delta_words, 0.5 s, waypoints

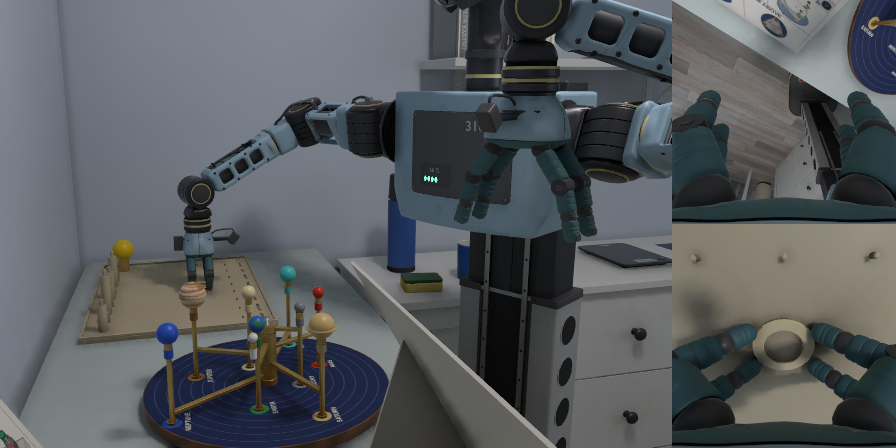R -307 443 1394, 0 100 0, 25 0 -97, 42, tips 19 -29 113, 19 29 113, -19 29 113, -19 -29 113. L 205 142 698, 0 100 0, -70 0 71, 112, tips 19 66 131, 19 -66 131, -19 -66 131, -19 66 131. Base. Camera 448, 0 21 98, 100 0 0

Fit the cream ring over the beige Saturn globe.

R down 4 tipaway 0 close 23t500506496i500492496m500492496r500508496 L left 1 tipaway 0 B500500500
